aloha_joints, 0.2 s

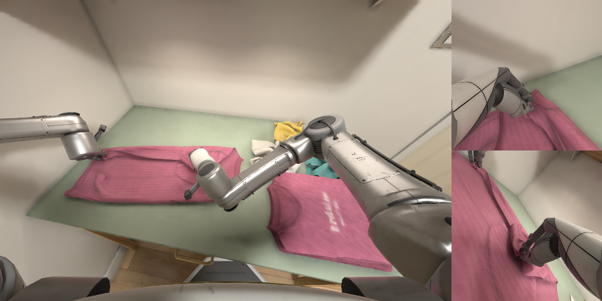R joints 72 23 -102 121 2 -87 96, 511 103 800, 38 0 -93, 80 50 32, 0, tips 18 45 135, 25 56 136, 3 51 135, -11 49 131. L joints 69 87 -94 104 -141 65 -37, 582 553 796, 40 0 -92, -19 -98 -8, 0, tips 17 -41 135, 24 -57 136, 7 -56 136, -11 -52 132. Torso joints 637. Base. Head 0 49. Camera 133 3 1332, 66 0 -75, 0 -100 0
[1.208, 1.513, -1.649, 1.814, -2.461, 1.138, -0.649, 0.00, 0.017, -0.041, 0.135, 0.024, -0.057, 0.136, 0.007, -0.056, 0.136, -0.011, -0.052, 0.132, 1.252, 0.409, -1.784, 2.115, 0.043, -1.516, 1.672, 0.00, 0.018, 0.045, 0.135, 0.025, 0.056, 0.136, 0.003, 0.051, 0.135, -0.011, 0.049, 0.131, 0.637, 0.000, 0.000, 0.000, 0.000, 0.851]

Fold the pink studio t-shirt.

[1.205, 1.511, -1.649, 1.819, -2.475, 1.145, -0.637, 0.00, 0.022, -0.078, 0.116, 0.021, -0.035, 0.126, 0.006, -0.043, 0.129, -0.011, -0.052, 0.132, 1.252, 0.409, -1.784, 2.116, 0.042, -1.516, 1.672, 0.00, 0.022, 0.080, 0.116, 0.020, 0.035, 0.126, 0.006, 0.041, 0.129, -0.011, 0.051, 0.132, 0.637, 0.000, 0.000, 0.000, -0.003, 0.851]
